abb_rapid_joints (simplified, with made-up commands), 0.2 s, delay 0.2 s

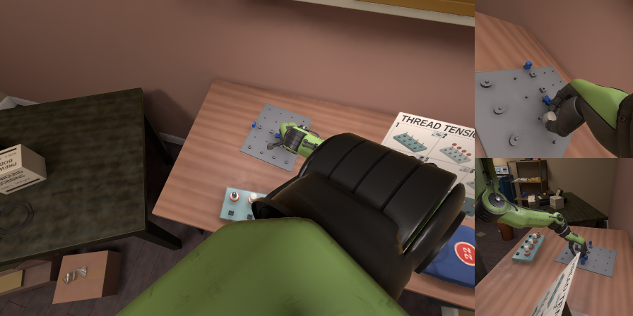R joints -22 42 90 -47 63, 341 -494 31, -3 -12 -99, 76 -65 5, 16, tips 16 32 124, 23 64 125, 7 62 126, -10 42 57. Torso joints 849. Base. Head -40 62. Camera 99 -42 785, 36 -30 -88, -64 -77 0
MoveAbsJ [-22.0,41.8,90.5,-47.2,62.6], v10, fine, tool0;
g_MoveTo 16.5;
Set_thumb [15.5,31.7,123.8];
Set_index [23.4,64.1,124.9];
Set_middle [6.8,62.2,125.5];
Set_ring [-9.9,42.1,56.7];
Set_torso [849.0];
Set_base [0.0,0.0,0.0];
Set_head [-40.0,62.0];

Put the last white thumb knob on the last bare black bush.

MoveAbsJ [-23.9,42.4,91.2,-45.3,62.6], v40, fine, tool0;
g_MoveTo 1.4;
Set_thumb [14.8,41.7,120.8];
Set_index [23.5,62.2,124.7];
Set_middle [6.1,55.0,122.9];
Set_ring [-9.9,43.1,55.7];
Set_head [-39.9,62.0];
